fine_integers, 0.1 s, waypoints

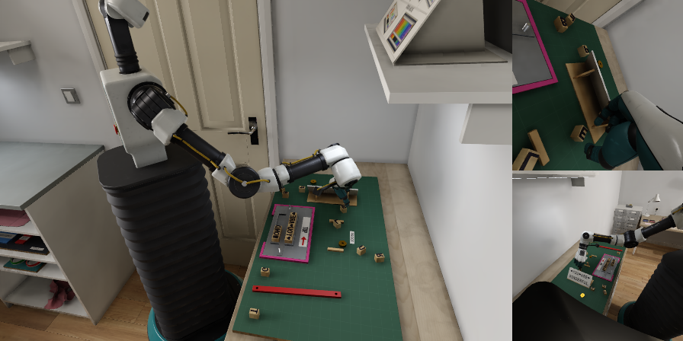R 558 -391 67, 33 -9 -94, 24 97 -1, 18, tips 15 24 124, 15 70 125, 7 43 74, -10 40 66, -21 39 59. Base. Camera -90 -1103 789, 34 78 -52, 89 -45 -9
55828,-39130,6720,3402,27725,-695,1767,1468,2375,12433,1537,6957,12504,657,4328,7415,-995,4007,6583,-2141,3930,5922,0,0,0

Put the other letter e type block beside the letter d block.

55927,-38952,4768,3395,27732,-699,1648,1490,2413,12423,1529,6880,12499,653,4338,7435,-997,4008,6594,-2072,3950,5827,78,1,2
